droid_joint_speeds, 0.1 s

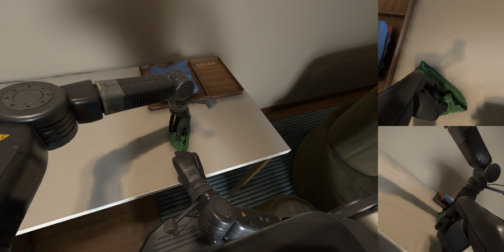R joints -3 30 -57 138 -52 -63 61, 331 -36 815, 59 10 -80, 79 13 60, 0, tips 21 44 81, 17 47 124, 6 44 74, -10 40 66, -22 39 60. L joints 92 -6 -104 67 91 -77 37, 429 -75 812, -47 35 -81, -65 49 58, 4, tips 15 -38 124, 22 -57 125, 4 -58 125, -13 -52 122, -27 -54 109. Torso joints 242. Base. Head -17 49. Camera 108 15 1325, 56 -22 -80, -30 -95 5

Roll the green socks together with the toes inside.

[0.03, -0.02, 0.02, 0.02, 0.04, -0.05, -0.05, 1.00, 0.000, 0.000, 0.000, 0.000, 0.000, 0.000, 0.000, 0.000, 0.000, 0.000, 0.000, 0.000, 0.000, 0.000, 0.000, 0.01, -0.02, -0.01, -0.02, -0.01, -0.02, 0.04, 1.00, 0.000, 0.000, 0.000, 0.000, 0.000, 0.000, 0.000, 0.000, 0.000, 0.000, 0.000, 0.000, 0.000, 0.000, 0.000, 0.000, 0.000, 0.000, 0.00, 0.00, 0.00]
